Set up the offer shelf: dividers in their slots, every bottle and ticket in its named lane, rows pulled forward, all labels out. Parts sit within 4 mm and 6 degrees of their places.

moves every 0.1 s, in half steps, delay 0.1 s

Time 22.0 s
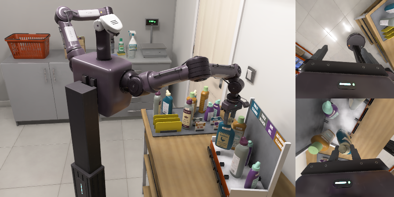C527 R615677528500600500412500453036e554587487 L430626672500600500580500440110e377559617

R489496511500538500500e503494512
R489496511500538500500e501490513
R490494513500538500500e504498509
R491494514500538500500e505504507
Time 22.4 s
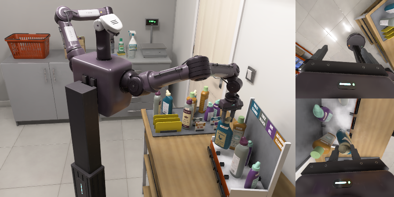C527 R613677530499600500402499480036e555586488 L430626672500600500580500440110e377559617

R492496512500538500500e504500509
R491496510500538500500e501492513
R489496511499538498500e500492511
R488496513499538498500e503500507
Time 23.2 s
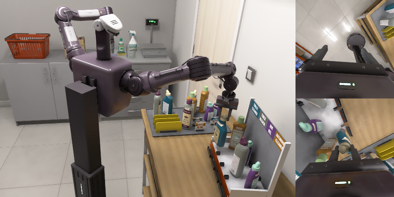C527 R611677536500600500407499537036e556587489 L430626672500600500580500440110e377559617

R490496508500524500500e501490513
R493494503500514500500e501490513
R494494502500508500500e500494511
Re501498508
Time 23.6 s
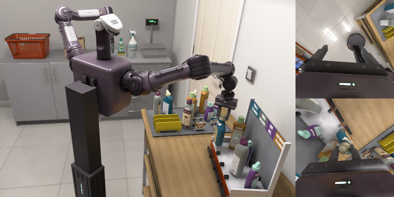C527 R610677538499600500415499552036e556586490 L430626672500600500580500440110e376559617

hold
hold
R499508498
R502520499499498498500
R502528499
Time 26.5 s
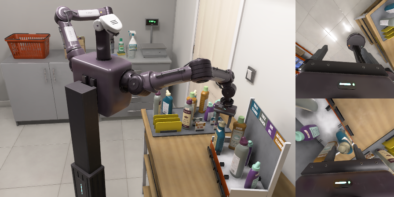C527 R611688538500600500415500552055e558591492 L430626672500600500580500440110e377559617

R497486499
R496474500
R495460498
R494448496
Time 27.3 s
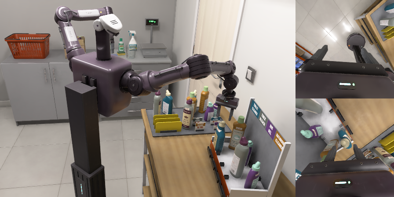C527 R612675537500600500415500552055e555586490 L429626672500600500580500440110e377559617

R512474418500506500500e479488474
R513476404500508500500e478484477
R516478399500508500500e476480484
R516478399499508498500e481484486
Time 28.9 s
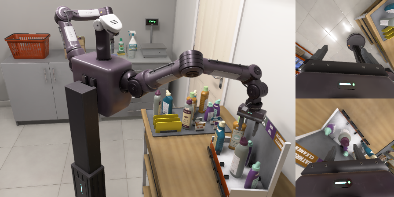C527 R621663485500600500423500564055e545579480 L430626672500600500580500440110e377559618

R498510501500502500500
R496520501
R496534501
R496546501
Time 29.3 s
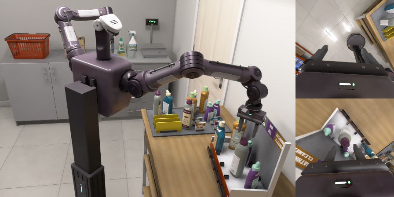C527 R622665485500600500424500565055e546580479 L430626672500600500580500440110e377559618

R496548500
R497540499
R497530499
R495520498
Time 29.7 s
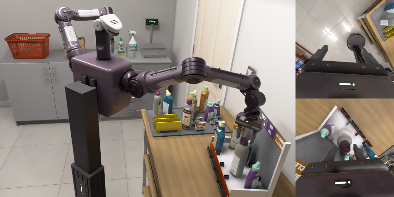C527 R622676485500600500424500565055e548585477 L430626672500600500580500440110e377559618

R494508500
hold
R496498500
hold
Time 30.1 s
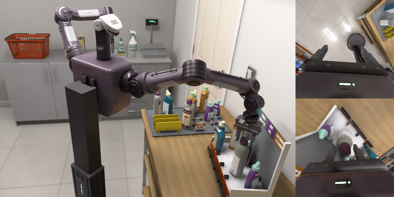C527 R621679485500600500424500565055e548587476 L429626672500600500580500440110e377559618

R497498499500500500478
hold
hold
hold
hold
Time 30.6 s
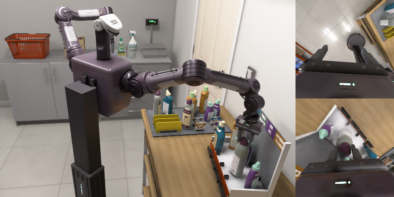C527 R622679485500600500424500565038e548587476 L430626672500600500580500440110e377559618

hold
R496496500
R496484500
R496472500500498500500
R494464502500494500500
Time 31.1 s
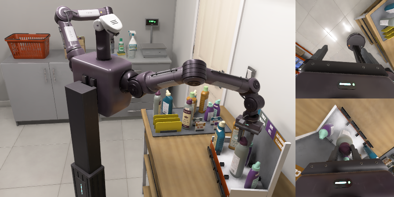C527 R622678485500600500424500565038e548587477 L430626672500600500580500440110e377559618

R493462505500488500500
R492472507500476500500
R492484512500468500500
R493492514500464500500
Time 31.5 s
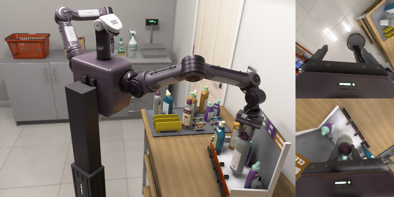C527 R621671486500600500417500556038e547583478 L429626672500600500580500440110e377559618

R493492514502464499500
R492490512502464499500
R490488513500464500500e497482519
R490488513500464500500e497482520
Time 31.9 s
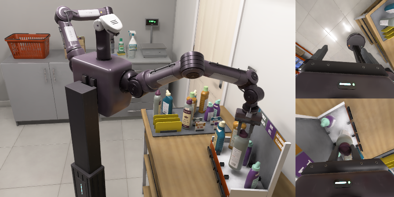C527 R620670489500600501405500531038e546580480 L430626672500600500580500440110e377559618

R491490514500464500500
R493492514499464498500
R493492514500464500500
R492492512500464500500
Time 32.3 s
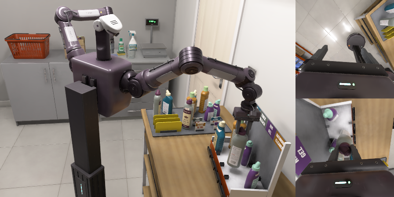C527 R619669492500600500400500504038e545576483 L430626672500600500580500440110e377559617

R490492513500464500500
R490494513500464500500
R490494513500462500500
R490494513500462500500
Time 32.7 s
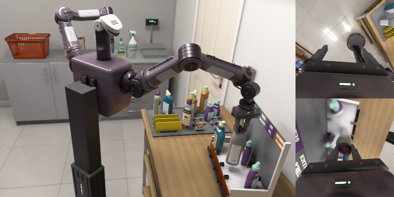C527 R618668495499600500403499476038e544574485 L430626672500600500580500440110e377559617

R489494511500464500500
R489496511501464497500
R489498511502464499500
R489496511500464500500
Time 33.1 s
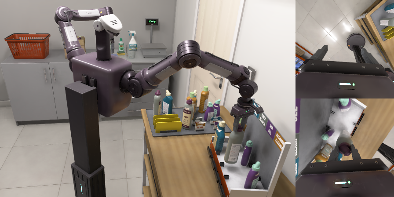C527 R617668498500600500414500449038e542571487 L430626672500600500580500440110e377559617

R489494511500464500500
R489496511500464500500
R491496510500464500500
R491496510500464500500e501498504
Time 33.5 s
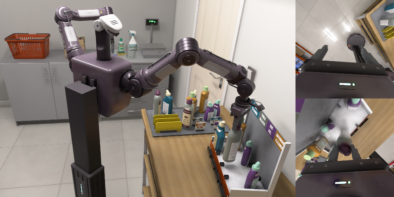C527 R615667500499600500431500427038e541569489 L430626672500600500580500440110e377559617

R491496510500464500500
R491498510499464498500e501502497
R491498510499464498500e501502497
R490496513502464499500e503502501
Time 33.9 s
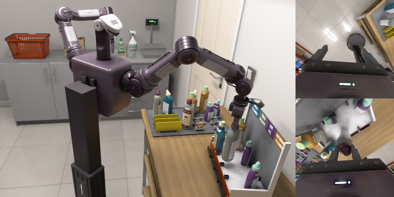C527 R614668503500600499454499411038e541569489 L430626672500600500580500440110e377559618

R491496510500464500500e502504499
R491496510500464500500e503502503
R491496510500464500500e503502501
R492496512500462500500e504502499
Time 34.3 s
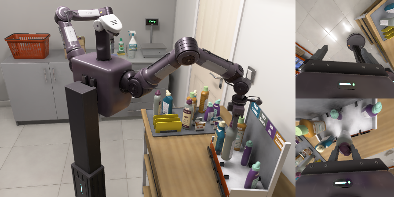C527 R613668505500600500481500402038e541569488 L430626672500600500580500440110e377559617

R492498512500464500500e503502503
R491496510500464500500e504504499
R491496510500464500500e502502499
R492496512502464499500
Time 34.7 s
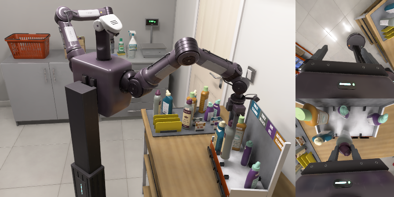C527 R612668508500600499509499400038e541569488 L430626672500600500580500440110e377559617

R491498510500464500500e502500506
R491496510500466500500e504504500
R493496509500468500500e503502503
R494498507500476500500
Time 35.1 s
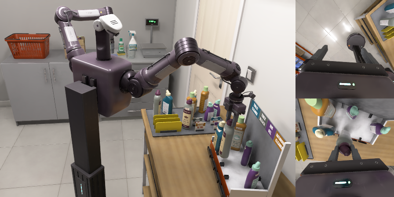C527 R611668510500600500536500407038e541569488 L430626672500600500580500440110e377559617

R495498504500486500500
hold
hold
hold
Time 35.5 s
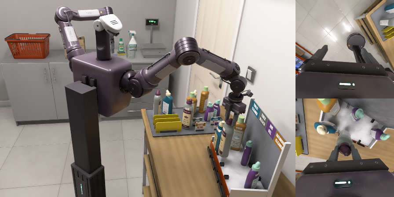C527 R611668511500600500547500412038e541569488 L430626672500600500580500440110e377559617

R500508500500498500500
R503520501
R503530501500498500500
R503532501
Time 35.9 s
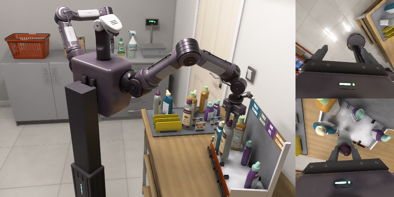C527 R611671512500600500548500412038e542570489 L429626672500600500580500440110e377559617

R502528499
R497522499
R496516500
R496510500
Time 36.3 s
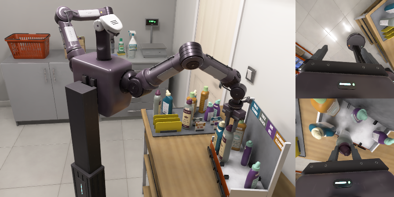C527 R612678512500600500548500413038e545573488 L430626672500600500580500440110e377559617

hold
R496500500
hold
hold
R497498499
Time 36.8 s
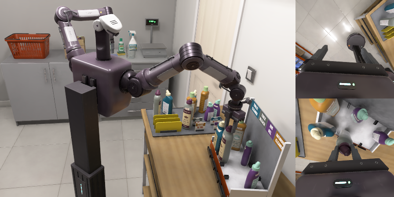C527 R612679512500600500548500413038e546574488 L429626672500600500580500440110e377559618

hold
hold
hold
R496496500
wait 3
R497498499500500500522
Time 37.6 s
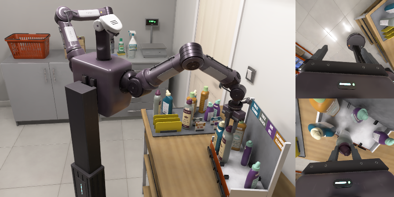C527 R612679512499600500548500413038e546574488 L430626672500600500580500440110e377559617

hold
hold
hold
R496498500
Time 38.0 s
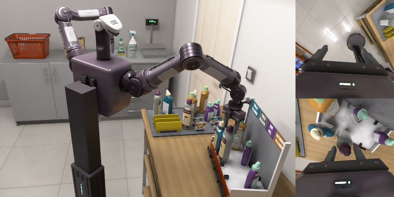C527 R613679512499600500548500413060e546574488 L430626672500600500580500440110e377559617

hold
R496494500
R496484500
R496472500
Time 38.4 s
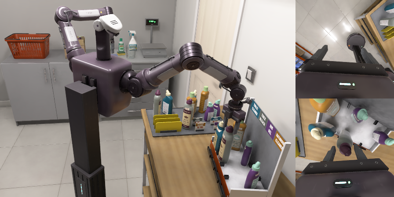C527 R612678512499600500548500413060e546574488 L430626672500600500580500440110e377559617

R496456500
R497446499
R497450499500504500500
R499462498499512503500e500496506
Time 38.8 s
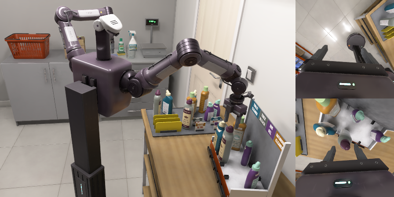C527 R612669512500600500548500412060e543570489 L430626672500600500580500440110e377559617

R503480497497522503500e514512503
R507496495498530505500
R510502494498534505500
R510502494499536503500
